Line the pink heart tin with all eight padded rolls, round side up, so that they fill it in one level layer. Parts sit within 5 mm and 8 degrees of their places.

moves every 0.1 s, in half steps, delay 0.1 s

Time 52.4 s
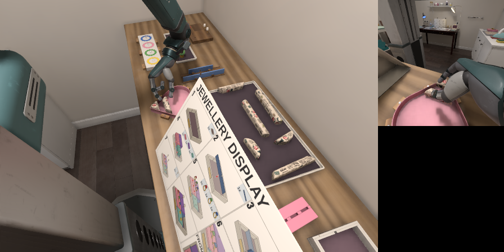C553 R475614370521578441405502469013t515527624i515567625m507543572e459509361

R500494500m500500502
hold
hold
R478500522505496490500t500497500i500503500
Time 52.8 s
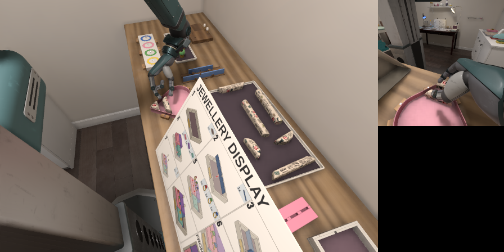C553 R475613370521578441405502469013t515527624i515567625m507543574e459508361

R454498548514494477500
R433496572521494468500
R425494581527496466500
R424494583531498467500
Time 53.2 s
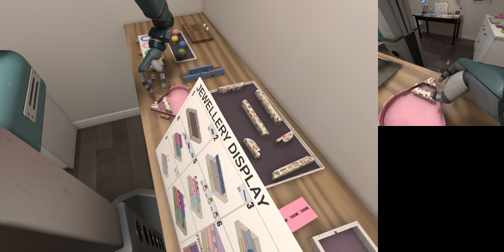C553 R463613383539579453409525467018t515524624i515570626m507543574e446499367

R424496585535500470500
R426496584536502474500
R427496586537504478500
R429496586540508481500
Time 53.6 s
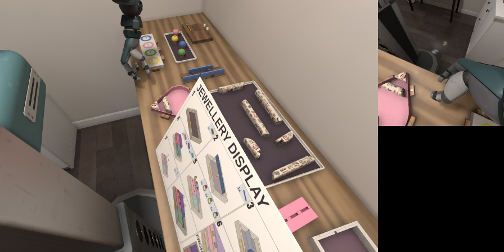C553 R446612402554579472416549478018t515524624i515570626m507543574e431490370

R430496583539510485500
R436496577537510490500
R446496568534510494500
R460498553526510496500
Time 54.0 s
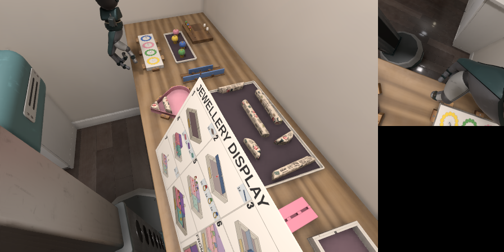C553 R432611419560580489420560498018t515524624i515570626m507543574e420486371

R472500536518506498500
R487500519510502499500
R495500506
R500500500
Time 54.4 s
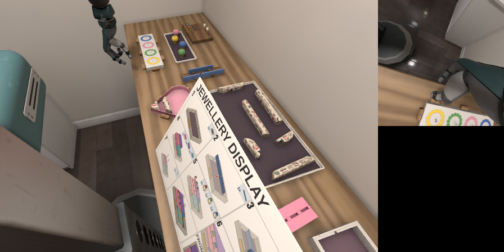C553 R429611424560580494420560506018t515524624i515570626m507543574e418486371

hold
B499500499
B490500500
B475500500
B462500501
